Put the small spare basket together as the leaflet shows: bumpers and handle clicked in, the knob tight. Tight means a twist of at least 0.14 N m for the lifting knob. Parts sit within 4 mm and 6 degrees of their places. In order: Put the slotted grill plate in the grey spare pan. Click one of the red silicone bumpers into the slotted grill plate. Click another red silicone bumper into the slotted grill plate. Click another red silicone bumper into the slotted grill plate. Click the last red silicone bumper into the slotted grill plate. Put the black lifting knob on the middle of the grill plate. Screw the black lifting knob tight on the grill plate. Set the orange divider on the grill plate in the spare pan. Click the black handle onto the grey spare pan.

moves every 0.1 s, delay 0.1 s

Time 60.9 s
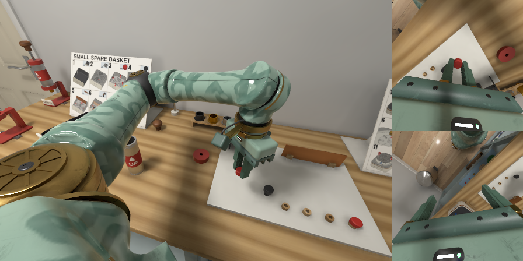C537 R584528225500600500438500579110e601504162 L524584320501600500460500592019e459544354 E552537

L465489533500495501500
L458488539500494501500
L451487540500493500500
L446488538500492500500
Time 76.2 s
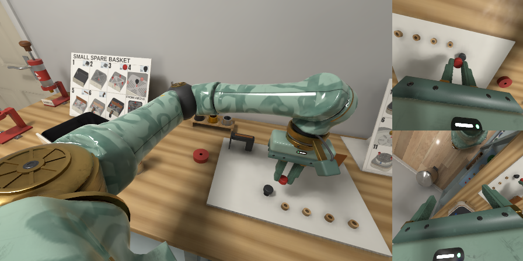C537 R584528226500600500438500579110e601504162 L547587318501600501404501528019e484548350 E552537

L437488525500486501500
L438487524500486501500e431481507
L439488524500487501500
L444489523499488501500
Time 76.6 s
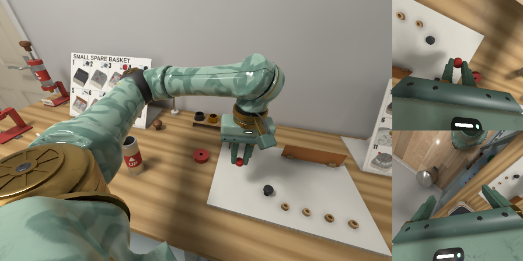C537 R584528226500600500438500579110e601504162 L521583329501600501400501508019e455542353 E552537

L450490523499489501500
L451489528500488501500
L448489532500487501500
L443489532500487501500
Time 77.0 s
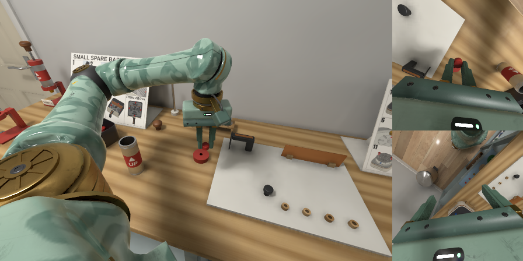C537 R584528226500600500438500579110e601504162 L500578340501600500400501491019e430540347 E552537

L440489528501487501500
L438488523501486501500
L435488518500486500500
L435489515500486500500e455493456
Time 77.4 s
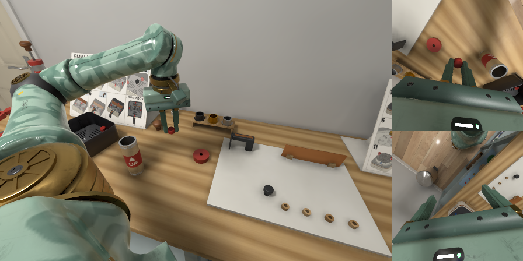C537 R584528226500600500438500579110e601504162 L475574350501600500404501472019e408541333 E552537

L435489516500486500500e459483452
L436489519500486501500e467478454
L436489523501486501500e476482460
L436491525501487501500e483490468
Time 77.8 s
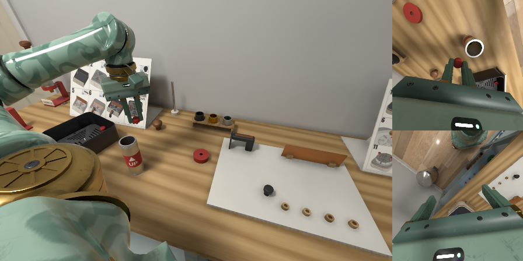C537 R584528226501600500438500579110e601504162 L448569357501600500412500453019e393534315 E552537

L437493525500487501500e489494477
L436495526500486501500e492493482
L436496526501486501500e495496488
L436498525501486501500e498502496
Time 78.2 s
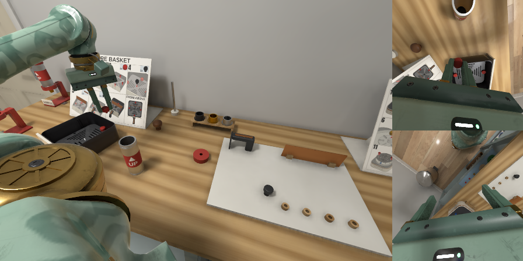C537 R584528226501600500438500579110e601504162 L422567368501600500422500437019e390532307 E552537

L436501525501486501500e500507502
L436506526501486501500e502509507
L437511525501487501500e505512514
L441518523500488501500e508515518
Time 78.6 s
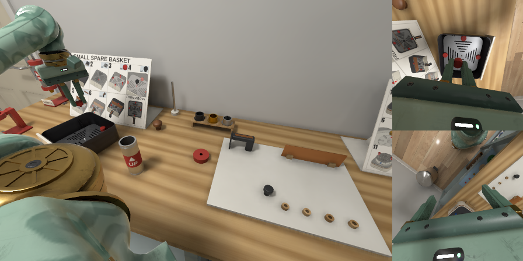C537 R584528226501600500438500579110e601504162 L396569378501600500436501423019e391535310 E552537

L446524521500490501500e511519522
L457531518501492502500
L468538513501495502500
L481543508
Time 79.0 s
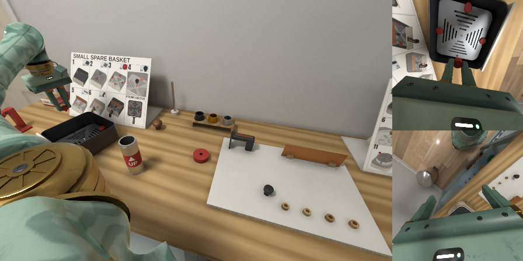C537 R584528225501600500438500579110e601504161 L377581385501600500446500416019e395542317 E552537

L490544504501499501500
L496541502
L499533501
L500523500e500512499
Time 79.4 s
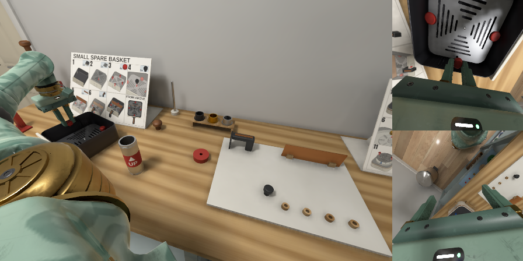C537 R584528225501600500438500579110e601504161 L375598387500600500446500416019e395548317 E552537

L500515500
L500507500
hold
hold
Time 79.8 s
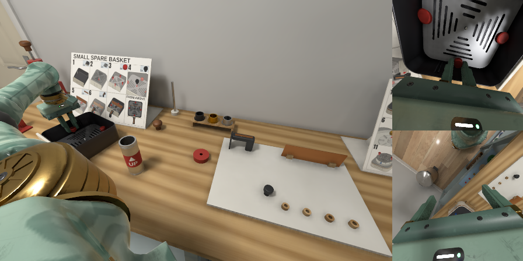C537 R584528225501600500438500579110e601504162 L375603387500600500446500416021e395550317 E552537

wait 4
L498501501
L497502502
L496503502
L496504502
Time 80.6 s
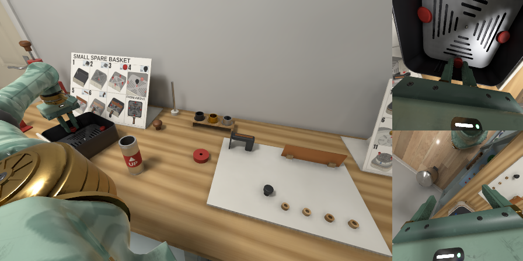C537 R584528225501600500438500579110e601504162 L374604387500600500446501416021e396550319 E552537

L497505501
L499505500
L500505500
L500505499
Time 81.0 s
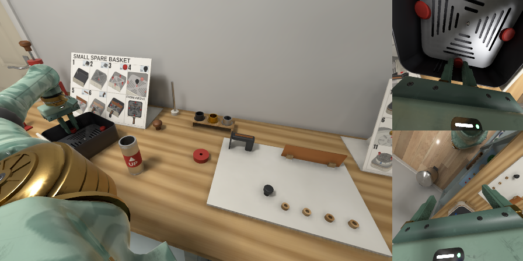C537 R584528225501600500438500579110e601504162 L373606388500600500446500416021e396551319 E552537

hold
hold
hold
L500499500
L499496500
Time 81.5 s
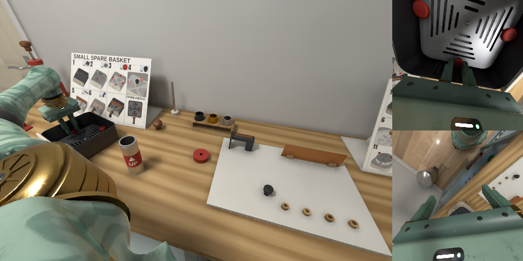C537 R584528226501600500438500579110e601504162 L373606388500600501446501416021e396551319 E552537

L499495500
hold
L500500500
L500502500
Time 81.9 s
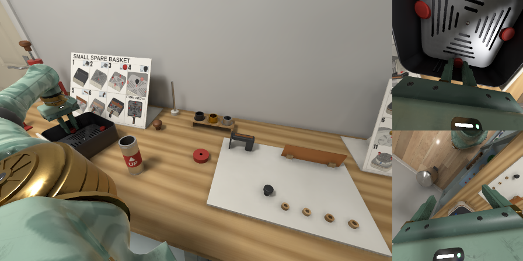C537 R584528225501600500438500579110e601504162 L373605388500600500446500416021e396551319 E552537

L500504500
L499504500
L499503500
hold
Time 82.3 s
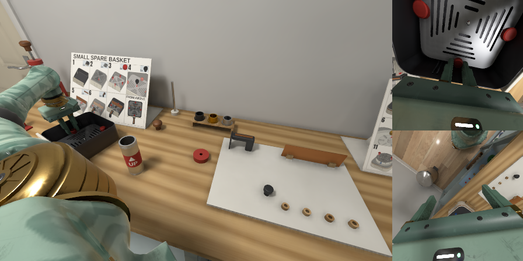C537 R584528226501600500438500579110e601504162 L373606388500600500446500416021e396551320 E552537

hold
hold
L500504500
L500508500
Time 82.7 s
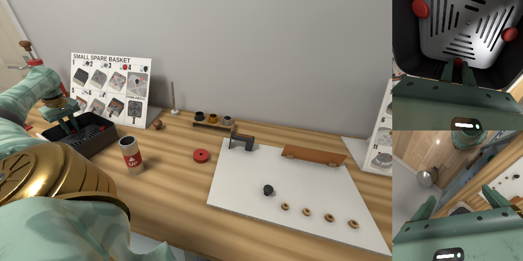C537 R584528225501600500438500579110e601504162 L373607388500600500446500416021e396551320 E552537

L500510500
L499511500
L499511500
hold
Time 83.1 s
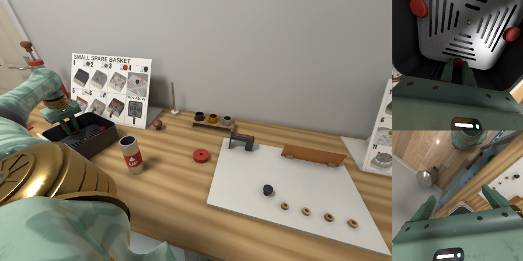C537 R584528226500600500438500579110e600504162 L373608389500600501446501416021e397552321 E552537

L499506500
L499501500
L500497500
L500494500
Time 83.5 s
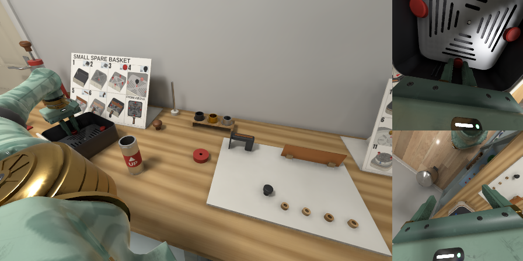C537 R584528225501600500438500579110e601504162 L373608388500600500446500416021e396551319 E552537

hold
L500496499
hold
hold
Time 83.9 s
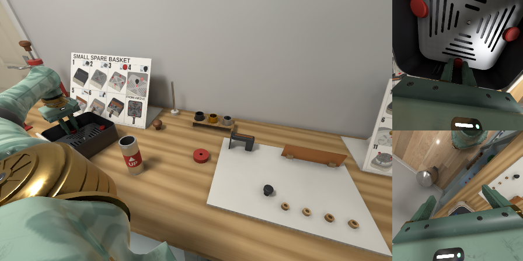C537 R584528225501600500438501579110e601504162 L373607388500600501446500416021e396551319 E552537

hold
L501500499
L501501498
L500501498
L500502499
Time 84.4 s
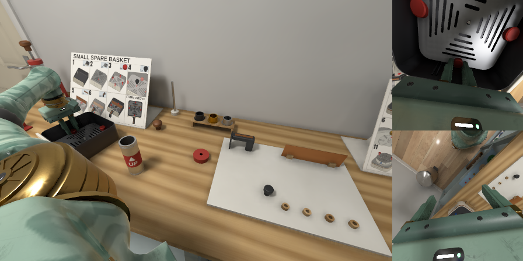C537 R584528225501600500438501579110e601504161 L373607388500600501446500416021e396551319 E552537

hold
hold
hold
hold
L501499500500500500521
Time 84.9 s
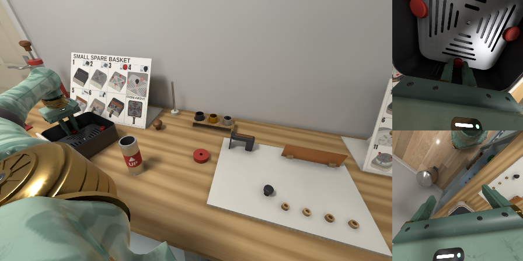C537 R584528225501600500438501579110e601504161 L373608388500600500446500416021e397551319 E552537

hold
hold
hold
hold
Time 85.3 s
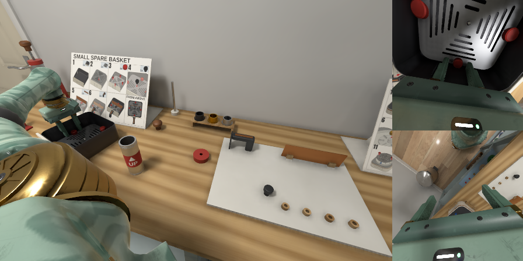C537 R584528225501600500438500579110e601504162 L373608388500600500446500416042e397551320 E552537

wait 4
L501500500
hold
hold
hold
L501494499
L502486498
L504477497
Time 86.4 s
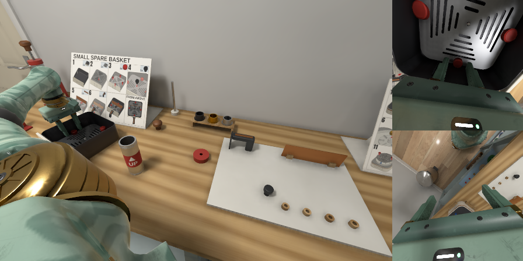C537 R584528225501600500438501579110e601504161 L374605387500600500446500416042e396550319 E552537

L506469496e496493495
L506460496e497489496
L508453496500501500500e498486498
L514451494500504500500
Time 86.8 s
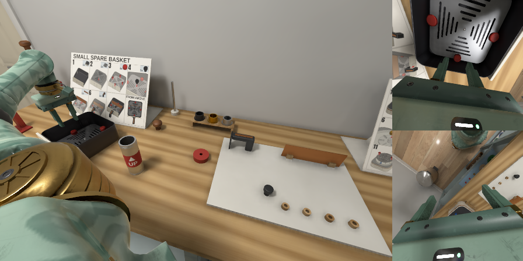C537 R584528225501600500438501579110e601504162 L376589386500600501446500416042e394545317 E552537

L522454491499506500500
L533461486499509500500
L544467483499513500500
L554476479500515499500e492486483
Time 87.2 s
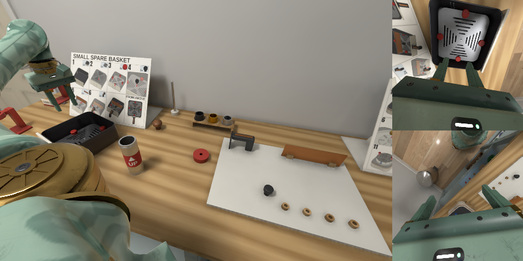C537 R584528225501600500438501579110e601504162 L389572381499600501435500424042e392537312 E552537

L560483477499517499500e494489486
L562491476499517499500e496492490
L564496475499517499500e499493496
L564500475499517499500e501496501
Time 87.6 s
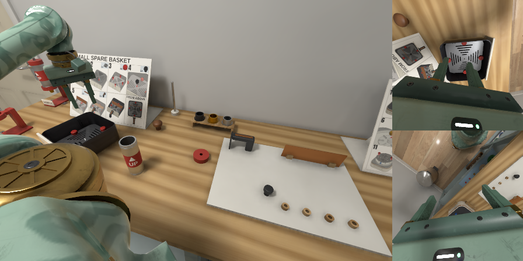C537 R584528226501600500438501579110e601504162 L415567371499600501419500441042e390534307 E552537

L564503475499518499500e503498506
L564506475499518499500e506500513
L564508475499517499500e509503519
L563510476499517499500e513504525
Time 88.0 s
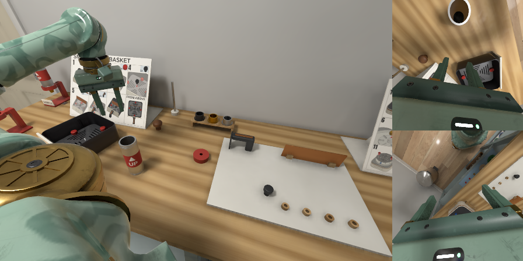C537 R584528226501600500438501579110e601504162 L441569361499600501407499463042e392534312 E552537

L564511476499518499500e518504531
L563512478499517499500e524505536
L564513479499517499500e531508541
L564514482499517499500e538512544
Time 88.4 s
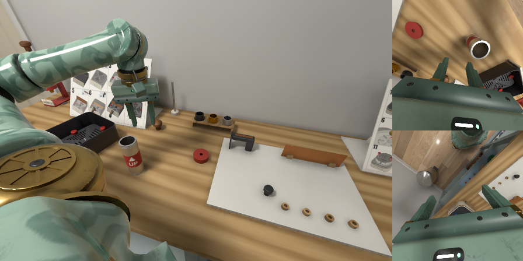C537 R584528225501600500438501579110e601504162 L467574352499600501401499488042e402536327 E552537

L564515483499517499500
L564516480499517499500
L561516475500517499500
L556515472500517499500
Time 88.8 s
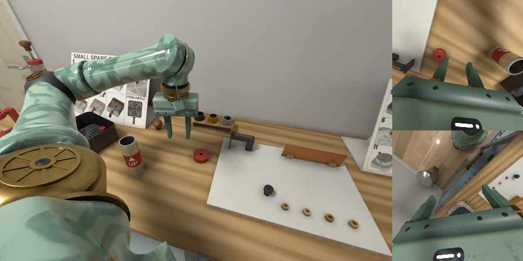C537 R584528225501600500438501579110e601504162 L493581344499600500401499513042e424543344 E552537

L553515470500516499500
L552515473500515499500
L555516476500516499500
L558517477500516500500
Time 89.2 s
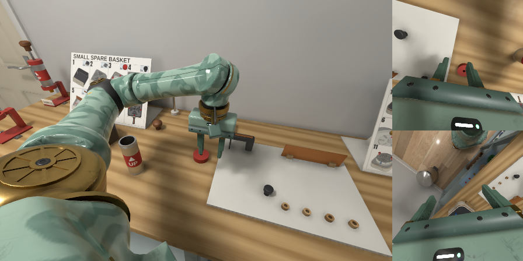C537 R584528225501600500438501579110e601504162 L515587333500600501406499535042e449551352 E552537

L560517476500516500500
L556516478500513499500
L549514480500510499500
L540512484500506499500
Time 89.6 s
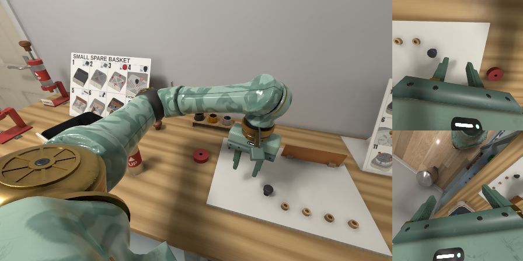C537 R584528225501600500438501579110e601504162 L538594324499600500415499552042e474557351 E552537

L533509487500504499500
L523506491
L514504494
L507502497
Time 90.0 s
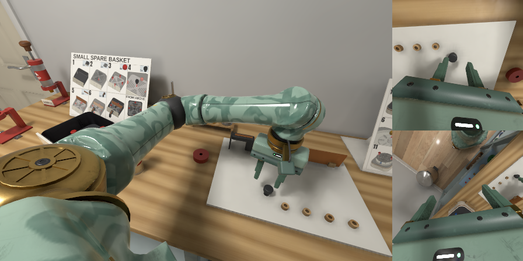C537 R584528225501600500438501579110e600504162 L549597320499600500416499555042e485559348 E552537

hold
hold
hold
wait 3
L502507499e501510497
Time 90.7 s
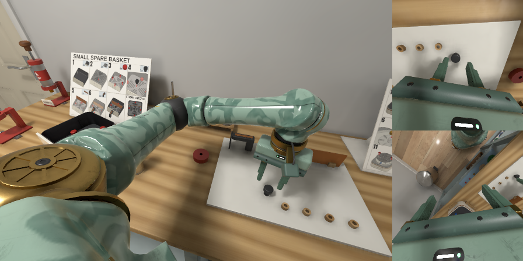C537 R584528225501600500438500579110e601504162 L549597320500600500416500555042e486559348 E552537

L504514499
L504519499
L502519499
L500515500
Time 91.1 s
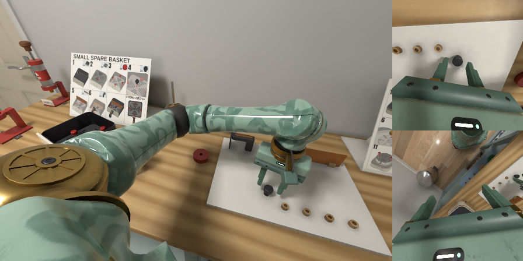C537 R584528226501600500438500579110e601504162 L551605319500600500416500555042e486566346 E552537

L499509500
L500504500
hold
hold
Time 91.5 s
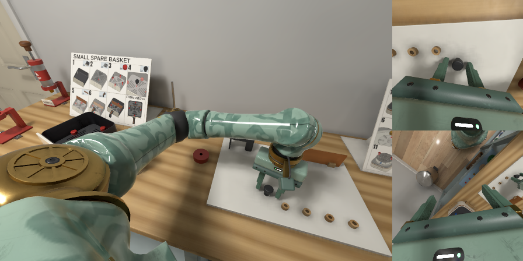C537 R584528226501600500438500579110e601504162 L551607320500600500416500555042e486568345 E552537

hold
L499500499500500500460
L499500500500500500460
L499500500500500500460
L500499500
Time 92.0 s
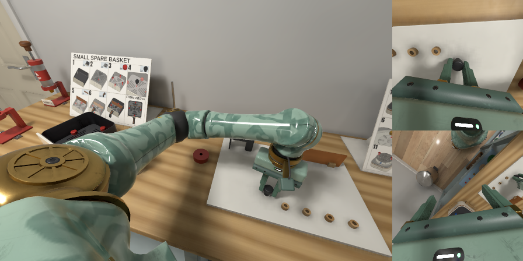C537 R584528226501600500438500579110e601504162 L551607320500600500416500555024e486568345 E552537

hold
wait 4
L499492500
L497482501500499500500
L489473503500497500500e493481508
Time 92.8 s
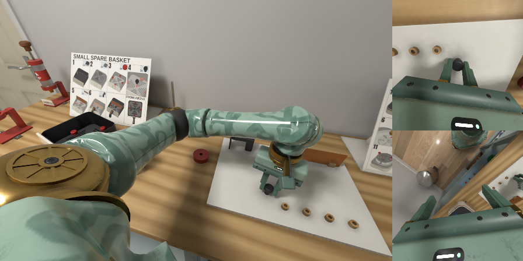C537 R584528226501600500438500579110e601504162 L551604320500600500416500555024e486565346 E552537

L480467506500494500500e484476511
L466466512500487500500e469471515
L453468516500481501500e455469515
L445473519499476501500e443472512
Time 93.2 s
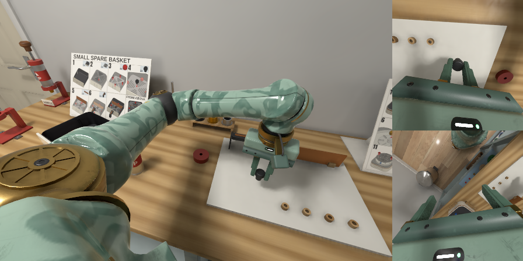C537 R584528225500600500438500579110e601504162 L538591324501600501408500539024e473554352 E552537

L440476521499472501500
L439482521500471501500e432473499
L439485523500471501500
L441488527500471501500
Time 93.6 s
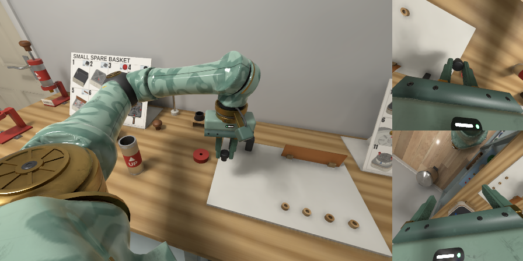C537 R584528225500600500438500579110e601504162 L513582334501600501400501500024e445543352 E552537

L443489531499471501500
L441491531500470501500
L440492528500470501500
L437491523500470501500
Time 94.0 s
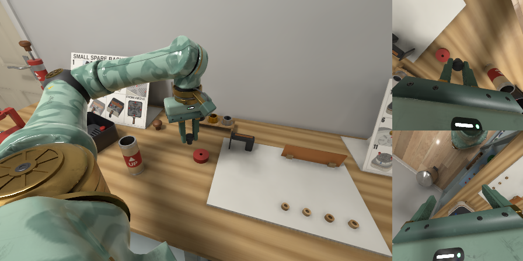C537 R584528225500600500438500579110e601504161 L489579346500600500409500458024e419541341 E552537

L436491518500471500500e448492457
L440493512500474500500e455485455
L444493508500475501500e462478454
L446492511500475501500e470473455
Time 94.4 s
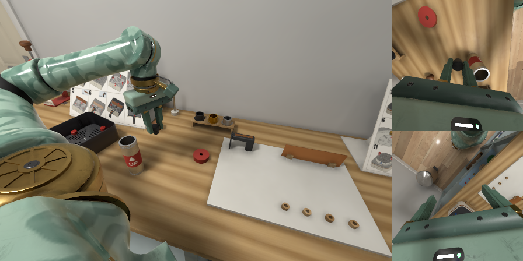C537 R584528225501600500438500579110e601504162 L464575351501600500432500427024e399535323 E552537

L446492515500475501500e477468456
L443493519501474501500e485465459
L440494522501473501500e489473464
L438495523501472500500e492486473
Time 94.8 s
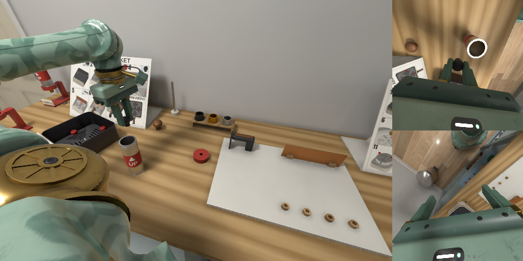C537 R584528226501600500438500579110e601504162 L440572359500600500465500407024e391523306 E552537

L437497522500471500500e494494481
L437500522500471501500e497498489
L437504522500471501500e498501495
L439510521501472501500e499504501
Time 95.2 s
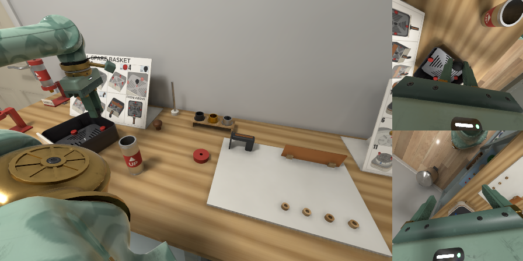C537 R584528225501600500438500579110e601504162 L413572368501600500506500400024e390521301 E552537

L444515520501475501500e499509505
L453522516500481501500
L465529513500487501500
L478535509500492501500
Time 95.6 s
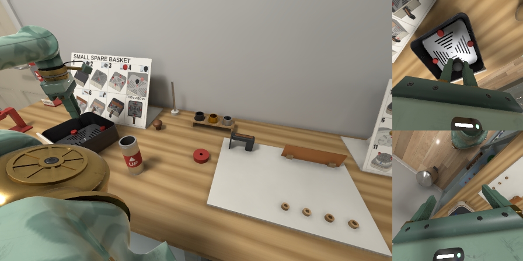C537 R584528226501600500438500579110e601504162 L393581375500600500535500406024e390525303 E552537

L489538505e498519505
L496537502501499500500e497519503
L500532501e498515502
L502523500e499511501
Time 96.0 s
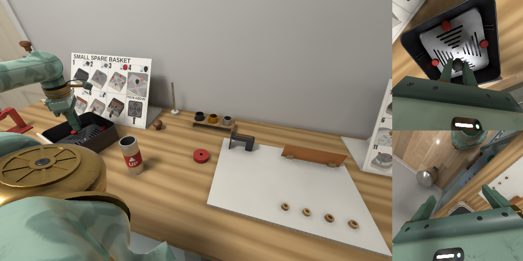C537 R584528226501600500438500579110e601504162 L390596377500600500538500408024e389532305 E552537

L501515499
L501507499
hold
hold
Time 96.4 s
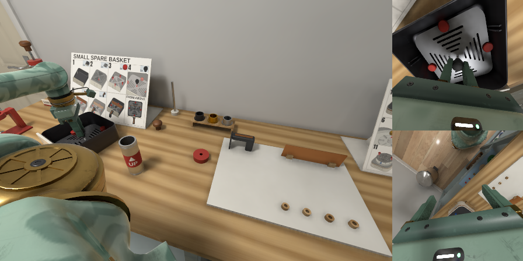C537 R584528226501600500438500579110e601504162 L390600377500600501538501408024e389534305 E552537

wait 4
L499502500
L499504501
L500505501
L500505500
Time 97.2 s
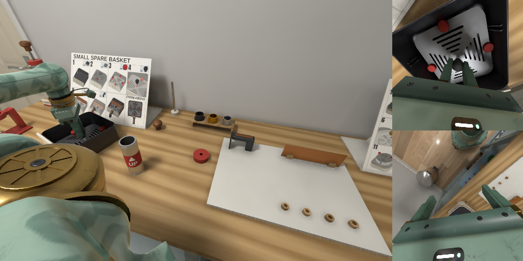C537 R584528226501600500438500579110e601504162 L390601377500600501538500408024e389535306 E552537

L500505499
L500505499
L500505500
L500505500
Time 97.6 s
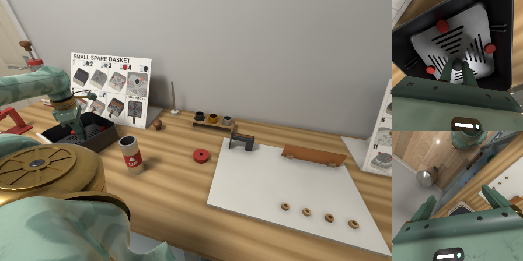C537 R584528226501600500438500579110e601504162 L390604377500600501538500408024e389535306 E552537

hold
L500501500
hold
hold
L500503500500508501500
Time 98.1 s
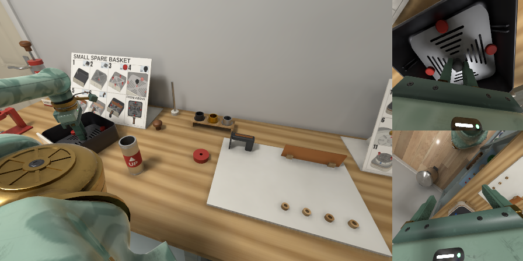C537 R584528226501600500438500579110e601504162 L390605377500600500538500408024e389535306 E552537

L499505500500516501500
L499505500500524500500e499510499
L500505500500531500500e498514497
L500505500500541500500e498516497
